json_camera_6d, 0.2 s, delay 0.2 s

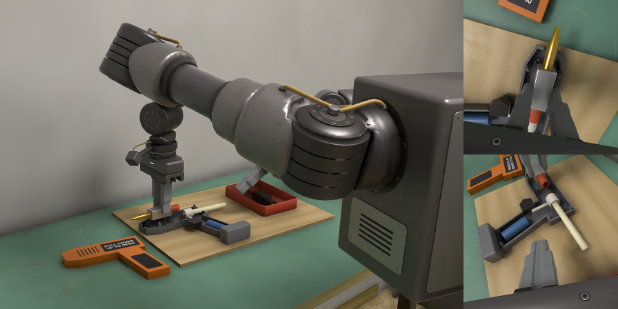R 24 78 1300, -72 69 -11, -40 -28 87, 0. L -159 117 1246, -4 96 29, -63 -25 73, 21. Base. Camera 548, 3 -95 -30
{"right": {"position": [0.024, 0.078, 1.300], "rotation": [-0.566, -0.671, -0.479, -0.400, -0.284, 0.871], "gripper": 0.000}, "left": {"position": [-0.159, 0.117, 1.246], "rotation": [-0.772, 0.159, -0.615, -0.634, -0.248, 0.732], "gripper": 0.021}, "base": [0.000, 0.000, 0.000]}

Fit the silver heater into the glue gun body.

{"right": {"position": [0.024, 0.078, 1.300], "rotation": [-0.566, -0.671, -0.479, -0.400, -0.285, 0.871], "gripper": 0.000}, "left": {"position": [-0.157, 0.121, 1.248], "rotation": [-0.772, 0.164, -0.614, -0.634, -0.255, 0.730], "gripper": 0.000}, "base": [0.000, 0.000, 0.000]}
